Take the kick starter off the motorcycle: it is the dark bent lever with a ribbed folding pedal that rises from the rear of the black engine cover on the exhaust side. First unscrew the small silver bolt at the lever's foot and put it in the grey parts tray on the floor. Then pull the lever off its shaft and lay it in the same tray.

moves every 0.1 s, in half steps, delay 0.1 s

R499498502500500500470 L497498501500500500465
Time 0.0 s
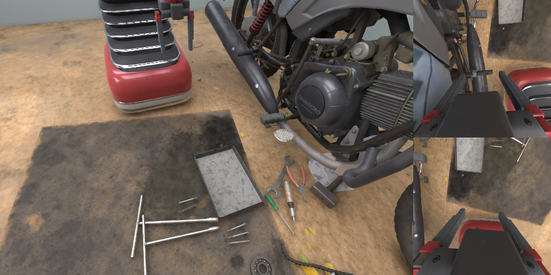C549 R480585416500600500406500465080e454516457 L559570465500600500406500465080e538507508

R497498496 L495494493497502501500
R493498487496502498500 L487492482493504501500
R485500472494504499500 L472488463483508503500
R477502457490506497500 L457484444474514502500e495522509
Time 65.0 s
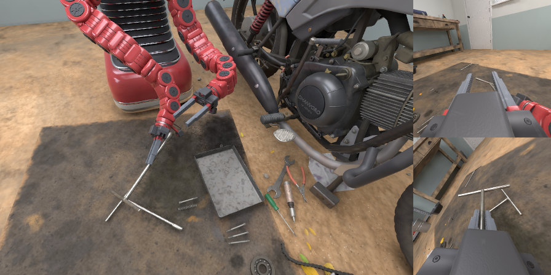C549 R451666357471539412450572548013e441603433 L484618369436509423423500564045e511618468

R411518524515516519500
R413522521517514520500
R417528522520512522500
R417532522522510523500
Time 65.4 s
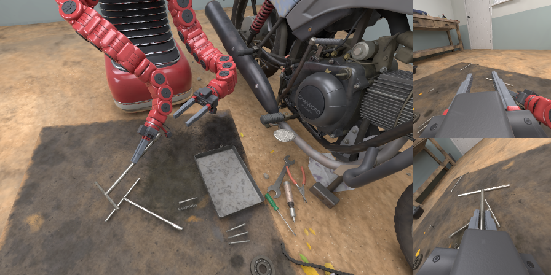C549 R435670361459544420447560560013e436600430 L484618369436509423423500564045e511618468

R419540522522510523500
R424544522520508522500
R430548523521508520500
R433546522519506519500
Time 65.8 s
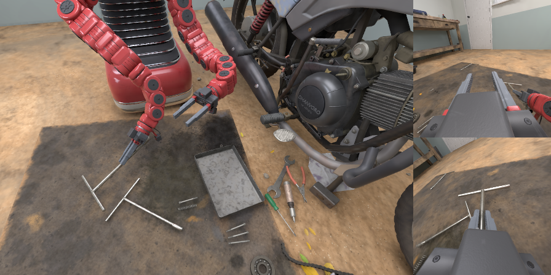C549 R420678365449550430444543571013e432602427 L484618369436509423423500564045e511618468

R448538518517504515500
R460526513512502511500
R480518508512500508500
R493516505512496506500
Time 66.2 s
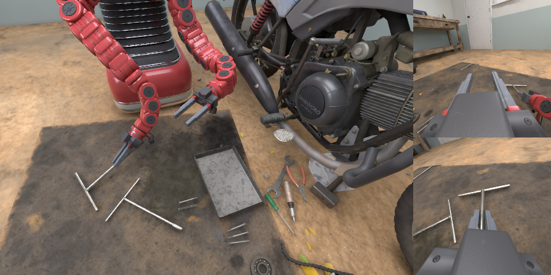C549 R411686368443553437443529577013e429607426 L484618369436509423423500564045e511618468

R502522505517494506500
R504530506524492506500
R502532505529492504500
R504532506529492504500
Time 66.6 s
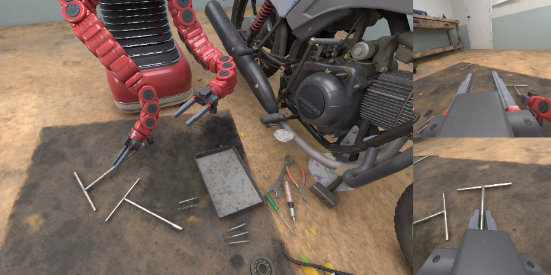C549 R411691369443558441438517576014e429609425 L484618369436509423423500564045e511618468

R502528505527492505500
R502526505524492506500
R503520504521492504500
R503516504516494499516
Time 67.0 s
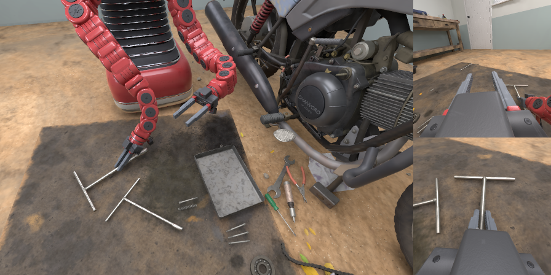C549 R411696369444563447434504575014e430611424 L484618369436509423423500564045e511618468

R502508501510498498500
hold
hold
hold
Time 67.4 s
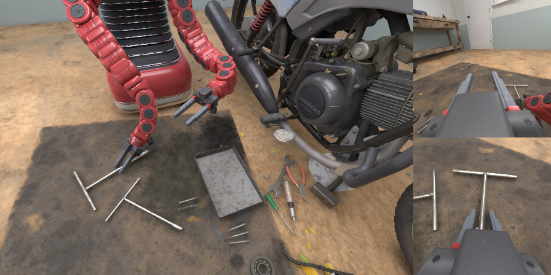C549 R412698369445567450433500574030e430611423 L484618369436509423423500564045e511618468

hold
hold
hold
R499498502
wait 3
R500484500
R503466499500498500500
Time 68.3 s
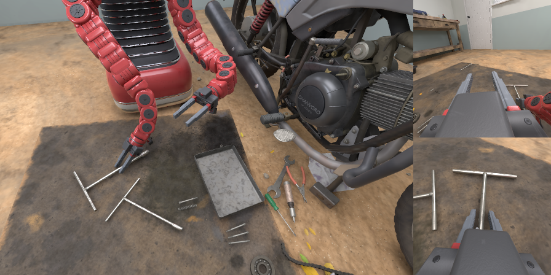C549 R411698370445567450433500574030e430611423 L484618369436509423423500564045e511618468

R509446482501492498500
R519436463503486499500
R531448439506478496500
R543466421507470495500
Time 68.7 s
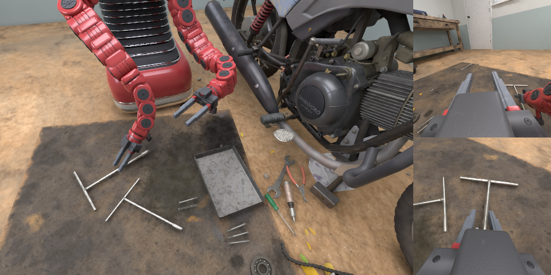C549 R414689366448567447429500570030e430601419 L484618369436509423423500564045e511618468

R552480412507464495500
R550482411507464495500
R546486423507468495500
R537490436505474494500
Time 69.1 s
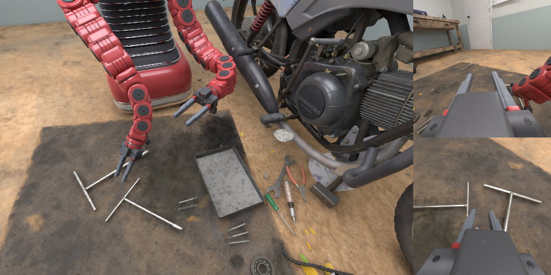C549 R424686348464572441414499552030e430595410 L484618369436509423423500564045e511618468

R525492455505480496500
R517494471502486496500
R510494485
hold
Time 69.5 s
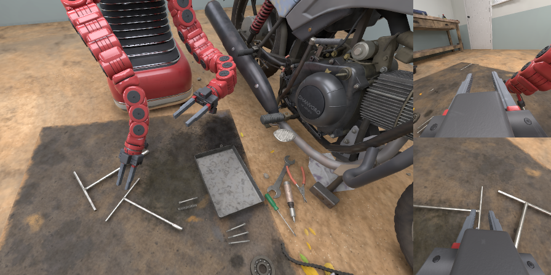C549 R427685342471574439410500543030e430594408 L484618369436509423423500564045e511618468

hold
hold
R500498500 L499500502
R500508500e500514500 L499508502e500510500
R500524500e500530500 L500524500e501528498
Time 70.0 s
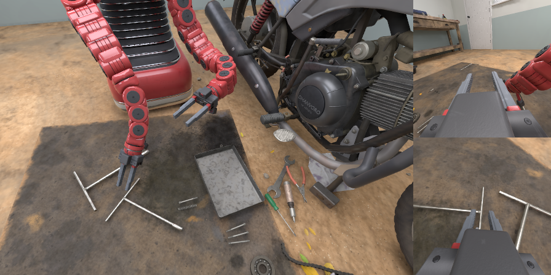C549 R427685342471574439410500543030e430594408 L484619369436509423423500564045e511618468

R500542500e500548500 L500542500e499544497
R500548500e499554502 L500550500e499552497
R500544500e500550500 L499546502e500550500
R500532500e500536500 L500532500e501536498
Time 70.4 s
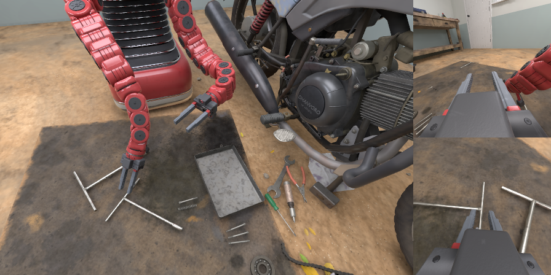C549 R427693342471574439410500543030e430601408 L484627369436509423423500564045e511625468

hold
hold
hold
hold
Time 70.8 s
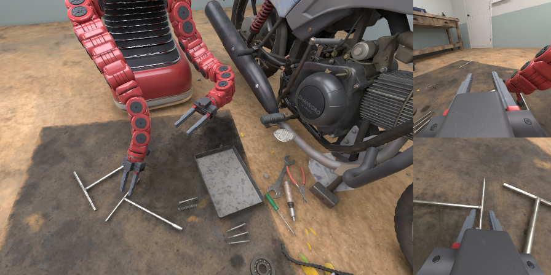C549 R427696342471574439410500543030e430605408 L484630369436509423423500564045e512629468

L499498502
hold
R501498503
R503502504
R502504505
R502508505500498500500
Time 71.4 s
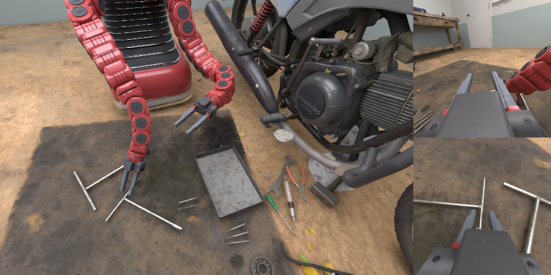C549 R428696342471574439410500543030e430605408 L484630369436509423423500564045e511629468

R502508505
R501510503
R501508503
R501510503
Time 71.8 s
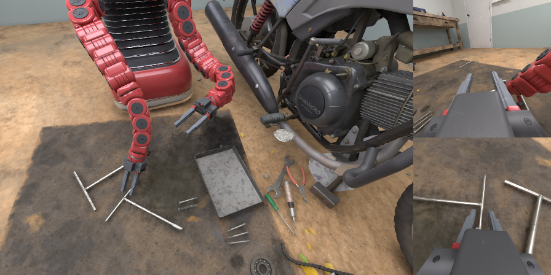C549 R428698343472574439409500542030e430607409 L484630369436509423423500564045e511629468

R499510502
R499510502
R499498502500500500497
R499498502501500498497
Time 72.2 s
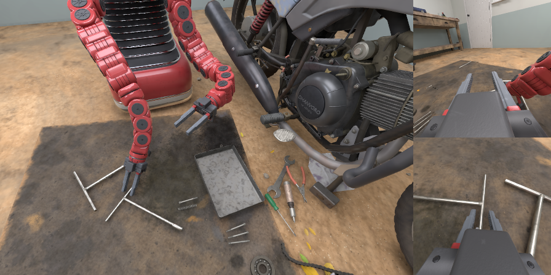C549 R428699343471574439409500542030e430609410 L484629369436509423423500564045e511629468

hold
hold
hold
hold
R500498500502500501473
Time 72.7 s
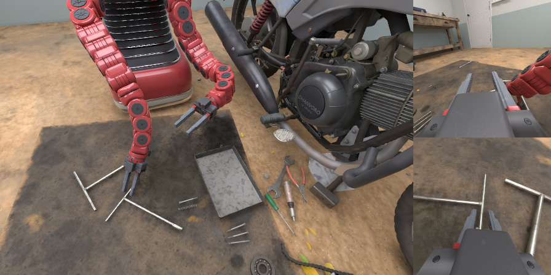C549 R428699343472574439409500542027e430608409 L484630369436509423423500564045e511629468

hold
hold
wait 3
R497496501 L500496500
R497488501e497492501 L500488500e500492500
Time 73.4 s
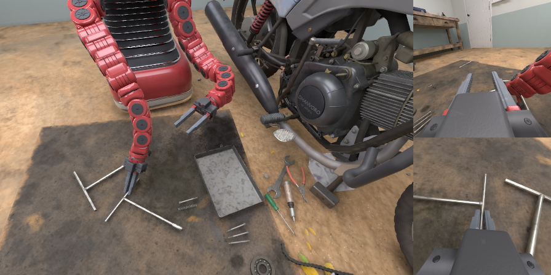C549 R428699343471574440409500542009e430608409 L484630369436509423423500564045e511629468

R497476501e497482501 L500476500e500478500
R500460500e499468502 L499462502e500464500
R501448498e500456500 L499452502e500454500
R502436501e501440498 L499440502e501448498
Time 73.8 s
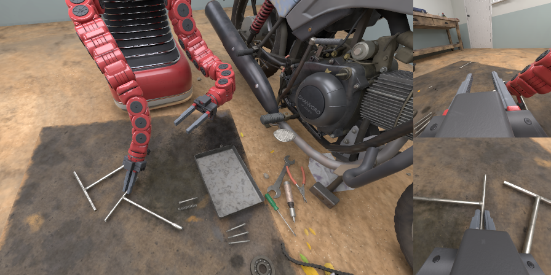C549 R428696343471575440409499542009e430605409 L484626369436509423423500564045e512626468

R500434500498500499500e502436496 L500436500e501446498
R500438500e501444498 L500440500e501448498
R503446499e500452500 L500448500e501450498
R502446501e499454502 L500450500e501452498
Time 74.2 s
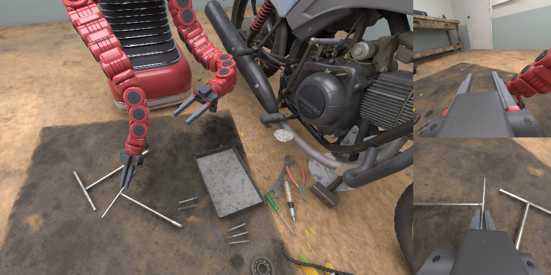C549 R428685343472575440409500542009e430593408 L484615369436509423423500564045e512616468

R500448500e499456502 L500452500e499454497
R500448500e499456502 L500450500e498452499
R500448500e499456502 L499448502e500452500
R502446501e502454501 L499448502e500452500
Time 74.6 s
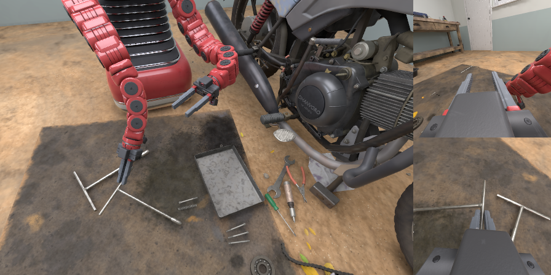C549 R428675343471575440410499543009e430582408 L484606369436509423423500564045e512605468

R500448500e500454500 L499450502e501452498
R501446498498498499500e500452500 L500448500e501450498
R500446500e499454502 L500448500e501450498
R502446501e499454502 L500446500e499450497
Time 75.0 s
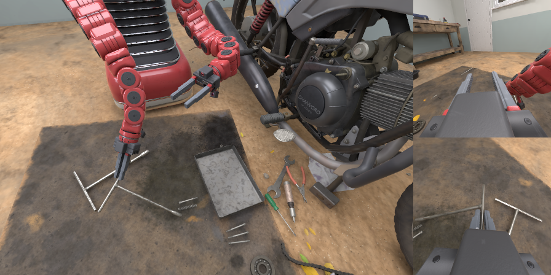C549 R428667343471575440409499542009e430575408 L484598369436509423423500564045e512598468

R500448500e499456502 L499450502e500452500
R500450500e499458502 L499452502e500452500
R499458502e499468506 L499460502e498454499
R499470502e499482506 L500472500e498466499
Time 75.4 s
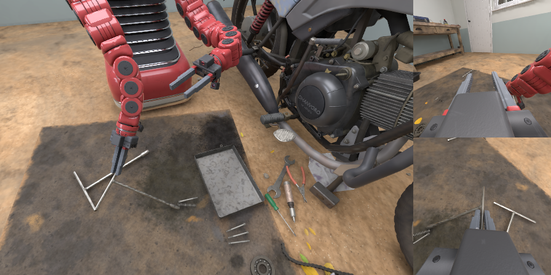C549 R428658343472574439409500542009e430566408 L484589369436509423423500564045e512589468

L500486500
hold
hold
hold
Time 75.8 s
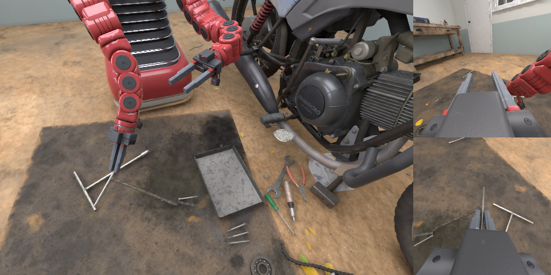C549 R428655343472574439409500542009e430564409 L484586369436509423423500564045e511585468

hold
R496492498501498503500
R494488495503496504500
R487482486504492506500
R481476479504488509500
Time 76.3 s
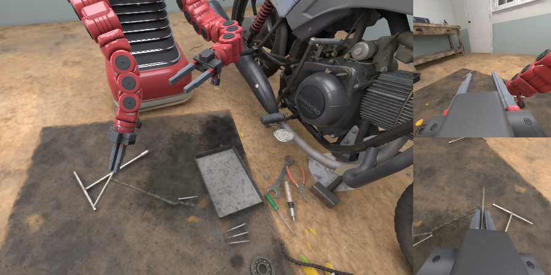C549 R427654342472575440409498540009e429562408 L484585369436509423423500564045e511585468

R476470472506484514500
R475468469507480517500
R475468469507478517500
R476470472505478516500
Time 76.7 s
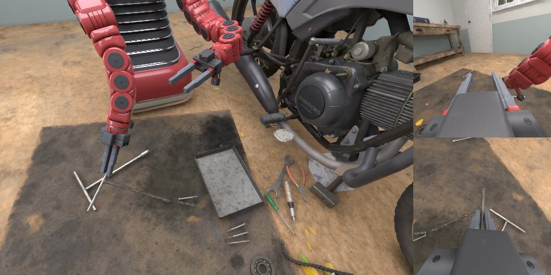C549 R424650337472575440406490532009e429558404 L484585369436509423423500564045e511585468

R476468472505480516500
R478468473504480518500
R481470477504478518500
R483472480504478518500
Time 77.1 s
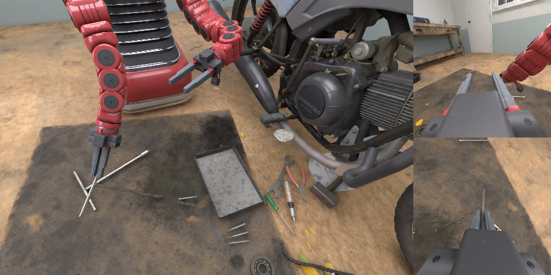C549 R419645332472574439404479518009e427553400 L484585369436509423423500564045e511585468

R490474484504478518500
R495476484504478518500
R499476484503478517500
R504476484501480516500
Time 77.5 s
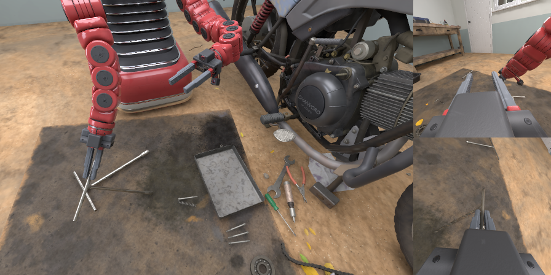C549 R417641328473573437406466502009e426550398 L484585369436509423423500564045e511585468

R509476487500480518500
R513476488500478518500
R517478493500478518500
R521480495500478518500
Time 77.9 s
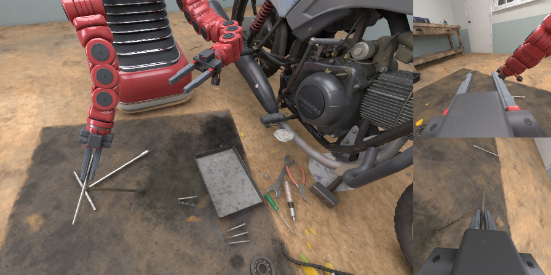C549 R418638326473571434410457491009e427549398 L484585369436509423423500564045e511585468

R524482497498478517500
R529482497498478517500
R531482500498478517500
R536482505498478517500
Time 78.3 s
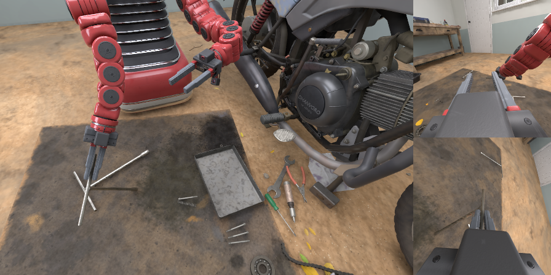C549 R422635325475567430418447479009e429548399 L484585369436509423423500564045e511585468

R537482508496478516500
R538482508496480516500
R539480511495480518500
R542480515495480518500
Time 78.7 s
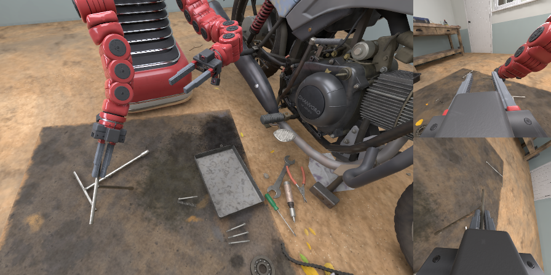C549 R430632325478563425429437468009e434547402 L484585369436509423423500564045e511585468

R537480515495482513500e514498516
R529480513496484512500e507498513
R520482510496488507500e499496511
R512484506497492505500e498502508 Le501500498
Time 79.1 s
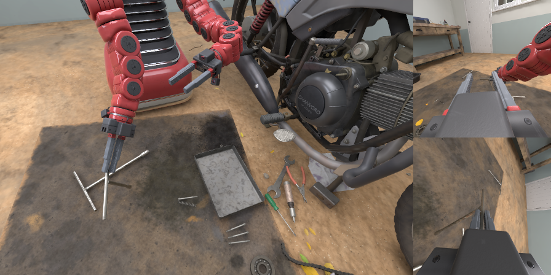C549 R436630328481559422438431463009e436547405 L484585369436509423423500564045e511585468

R507490504
L499496502
hold
hold
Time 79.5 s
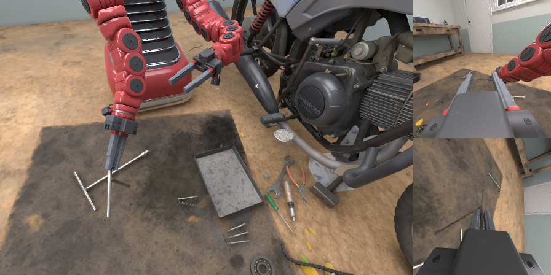C549 R438628328482558421441429461009e436546406 L484585369436509423423500564045e511585468

hold
R503492499499498502500
R509488496499494502500
R522480489499490502500e487500498 Le500500500
R532474481500484500500e485494494 Le500500500
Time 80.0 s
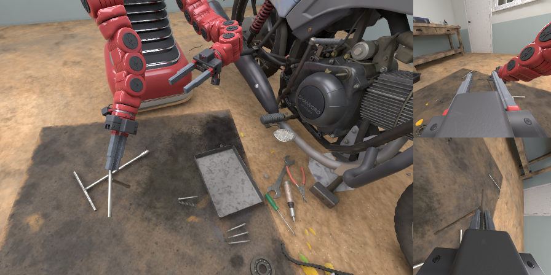C549 R439628328483558420442429460009e436546406 L484585369436509423423500564045e511585468

R545464474498476499500e487484491
R554456469498470499500e489474483
R560448466500464500500
R566442464499460502500
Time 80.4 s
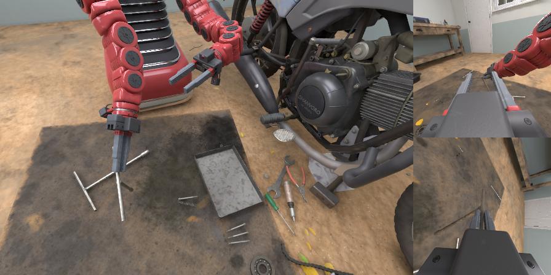C549 R448622323496558419449429452009e433543404 L484585369436509423423500564045e511585468

R564438468499458502500
R561440473497458501500
R558440478498458499500
R553440480498460499500
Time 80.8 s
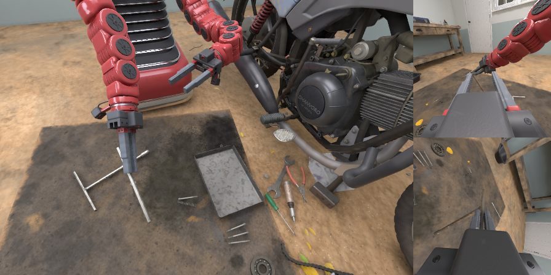C549 R460612317517558420463429440009e430536400 L484585369436509423423500564045e511585468

R550438485498460499500
R547436491498458499500
R541436499497458496500
R536440505497458496500
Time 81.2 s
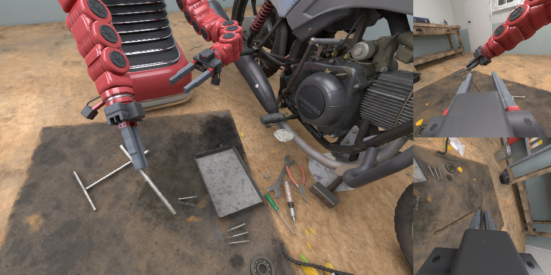C549 R469601314537558427479429433009e424530397 L484585369436509423423500564045e511585468

R533440510497458496500
R531438514497458496500
R526438520497458496500
R524436523498458495500
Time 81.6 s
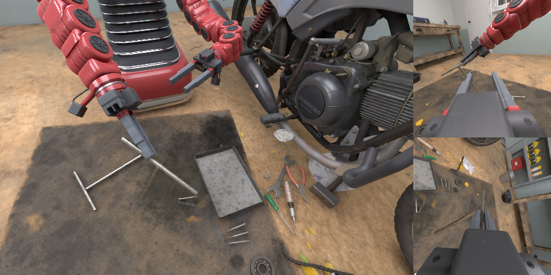C549 R475591316555557439495429430009e415528395 L484585369436509423423500564045e511585468

R520438531498458495500
R518436536496458494500
R516438544497458492500e463506490 Le499500497
R516440548499460493500
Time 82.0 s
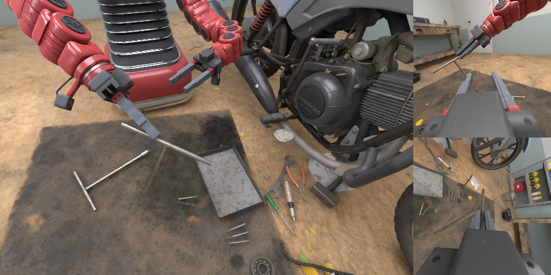C549 R479581322571555455512428431009e406527393 L484585369436509423423500564045e511585468

R514438552500460491500
R513438558500460491500
R510440564501458489500
R508440567501460489500
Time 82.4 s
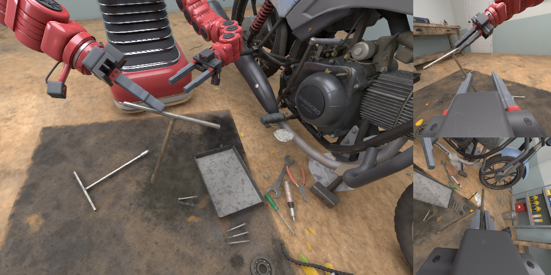C549 R482570332582552475526428436009e401527392 L484585369436509423423500564045e511585468

R509444570503460490500
R507446569503464490500e495504488
R508450563503468490500e499500488
R507458557503472490500e499498493
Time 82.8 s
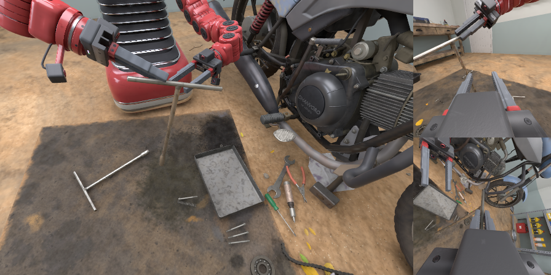C549 R483561344588548496537427442009e399528390 L484585369436509423423500564045e511585468

R505466547504476493500
R502470539503482495500
R502476528500488496500
R503482520500492496500
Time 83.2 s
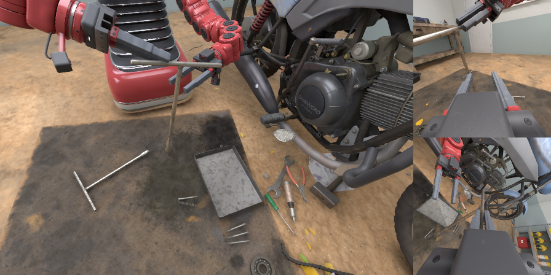C549 R483556352589544510542427446009e398527389 L484585369436509423423500564045e511585468

hold
hold
hold
L504496493498500504500
L507496481494500508500
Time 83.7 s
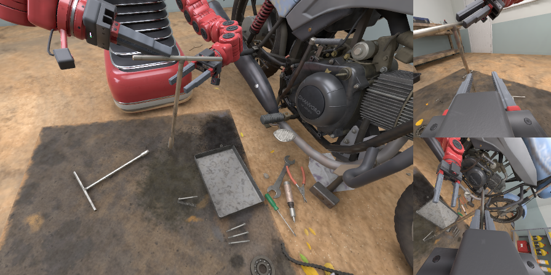C549 R484555353589543512542427447009e398527389 L484585369436509423423500564045e511585468

L516494465488498514500
L518490451484498519500
L515490440483498520500
L504490439486498520500
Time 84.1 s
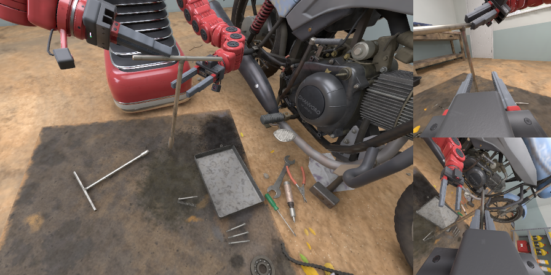C549 R484555353589543512542427446009e398527389 L487585363436499423423498564045e511585462

L487488442491498513500
L474488446
L469490455
L471490465
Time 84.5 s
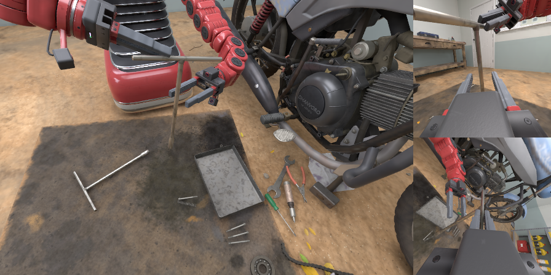C549 R484555353589543512542427446009e398527389 L485583351437487423423495564045e511578448

L481494477
L487496486
hold
L496494498
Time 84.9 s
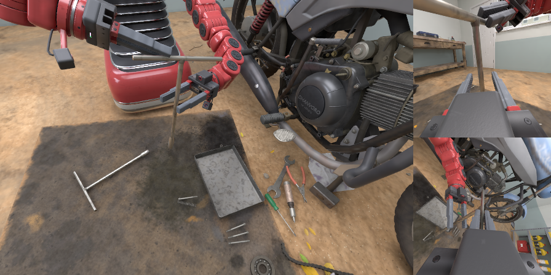C549 R484555353589543512542427446009e398527389 L481583347438487423423495563045e510576445

hold
L500496500500500500460
L499496502500500500460
L499496502500500500460
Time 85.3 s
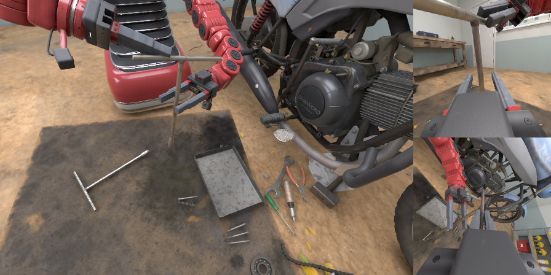C549 R484555353589543512542427446009e398527389 L481583346438488423423495563045e510576445

L499496502498500499465
hold
hold
hold
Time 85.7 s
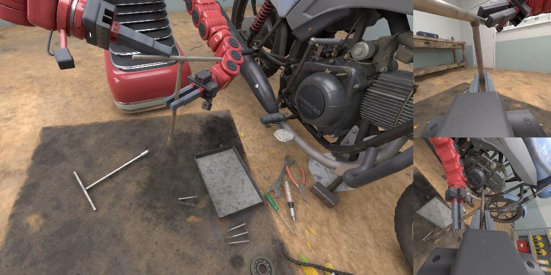C549 R484555353589543512542427447009e398528389 L481583346438487423423495563010e510576445

L499496502500500500500
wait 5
L499494502
hold
hold
hold
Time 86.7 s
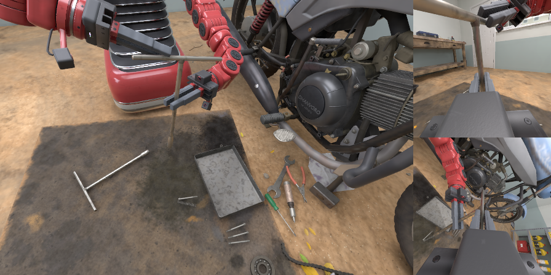C549 R484555353589543512542427447009e398527389 L481582346438487423423495563010e510576445

R501498503500500500531
hold
hold
hold
R495496502
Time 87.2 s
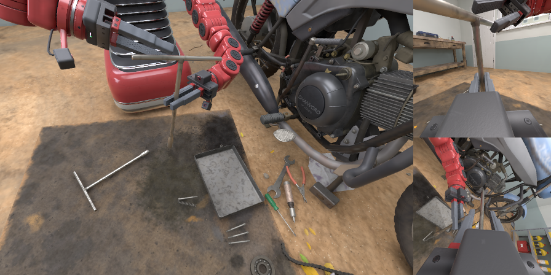C549 R484555353589543512542427446040e398527389 L481582346438487423423495563010e510576445

R478488500
R459480497 L501496503
R437474499506504501500 L504500506500498496500
R429478506516510504500e446498508 L508504511502498492500
